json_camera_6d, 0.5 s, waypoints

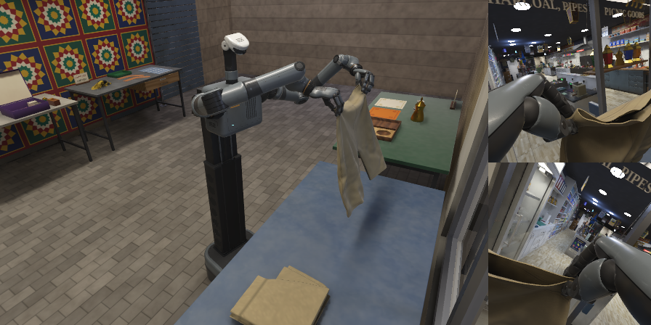R 387 -215 1291, 51 79 35, 74 -19 -64, 0, tips 16 41 124, 24 53 125, 6 52 127, -13 48 120. L 584 -359 1539, -15 97 -21, -57 9 82, 0, tips 15 -40 124, 24 -53 126, 6 -53 126, -13 -48 121. Base. Camera 1071, -5 -87 -49
{"right": {"position": [0.387, -0.215, 1.291], "rotation": [0.436, -0.583, 0.685, 0.745, -0.194, -0.639], "gripper": 0.000, "thumb": [0.016, 0.041, 0.124], "index": [0.024, 0.053, 0.125], "middle": [0.006, 0.052, 0.127], "ring": [-0.013, 0.048, 0.120]}, "left": {"position": [0.584, -0.359, 1.539], "rotation": [-0.809, -0.243, -0.535, -0.567, 0.085, 0.819], "gripper": 0.000, "thumb": [0.015, -0.040, 0.124], "index": [0.024, -0.053, 0.126], "middle": [0.006, -0.053, 0.126], "ring": [-0.013, -0.048, 0.121]}, "base": [0.000, 0.000, 0.000]}

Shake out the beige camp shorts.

{"right": {"position": [0.404, -0.190, 1.275], "rotation": [0.439, -0.592, 0.676, 0.751, -0.170, -0.637], "gripper": 0.000, "thumb": [0.023, 0.079, 0.104], "index": [0.022, 0.031, 0.114], "middle": [0.006, 0.036, 0.119], "ring": [-0.012, 0.048, 0.120]}, "left": {"position": [0.601, -0.339, 1.522], "rotation": [-0.802, -0.243, -0.545, -0.574, 0.062, 0.817], "gripper": 0.000, "thumb": [0.023, -0.078, 0.104], "index": [0.022, -0.029, 0.115], "middle": [0.006, -0.040, 0.119], "ring": [-0.013, -0.048, 0.121]}, "base": [0.002, 0.000, -0.001]}
